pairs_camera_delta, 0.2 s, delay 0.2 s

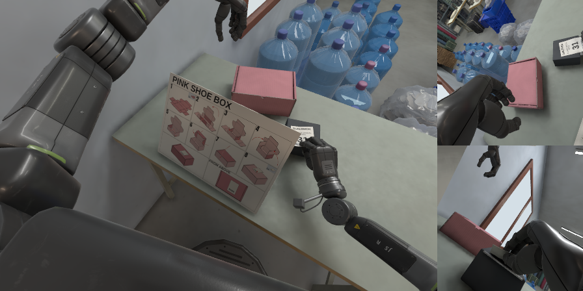R 281 3 678, -9 -41 91, -6 -91 -41, 0, tips 15 42 123, 22 53 125, 4 53 125, -12 49 121, -27 50 110. L 28 -324 610, -13 55 83, -92 25 -31, 30, tips 15 -24 124, 21 -69 125, 4 -70 125, -13 -70 121, -27 -72 110. Base. Head 17 56. Camera 667, 0 -55 -83

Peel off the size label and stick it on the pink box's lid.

R: position x=+0 y=-37 z=-55 rotation rx=-2.7 ry=+0.0 rz=+0.1 thumb thumb_x=+1 thumb_y=+13 thumb_z=-5 index index_x=-1 index_y=-10 index_z=-4 middle middle_x=+0 middle_y=-3 middle_z=-2 ring ring_x=+0 ring_y=+0 ring_z=+0 little little_x=+0 little_y=+0 little_z=+0 | L: position x=+0 y=+1 z=-1 grip=+1 thumb thumb_x=+1 thumb_y=-1 thumb_z=+0 index index_x=+0 index_y=+0 index_z=+0 middle middle_x=+0 middle_y=+0 middle_z=+0 ring ring_x=+0 ring_y=+0 ring_z=+0 little little_x=+0 little_y=+0 little_z=+0 | base forward=+0 left=+0 turn_left=+0.0
